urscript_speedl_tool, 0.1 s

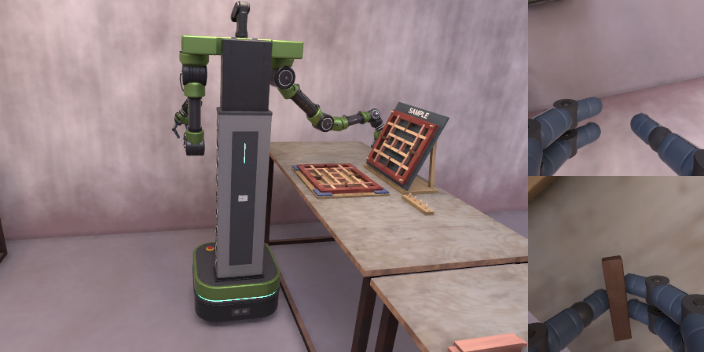R 743 636 2249, 1 100 0, -95 1 30, 9, tips 0 -12 144, 12 13 147, -12 14 146. L -475 602 2269, -6 99 13, -100 -7 7, 23, tips 0 21 145, 12 -20 147, -12 -19 146. Base. Camera 677, 2 34 94, 100 -5 0

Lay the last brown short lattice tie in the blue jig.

speedl(in_tool([0.003, 0.266, -0.040, 0.06, 0.05, -0.26]), a=5) # right
rq_move(255) # right
set_thumb([0.000, 0.000, 0.000]) # right
set_index([0.000, 0.000, 0.000]) # right
set_middle([0.000, 0.000, 0.000]) # right
speedl(in_tool([0.000, 0.000, 0.000, 0.00, 0.00, 0.00]), a=5) # left
rq_move(208) # left
set_thumb([0.000, 0.000, 0.000]) # left
set_index([0.000, 0.000, 0.000]) # left
set_middle([0.000, 0.000, 0.000]) # left
set_base([0.000, 0.000, 0.00])
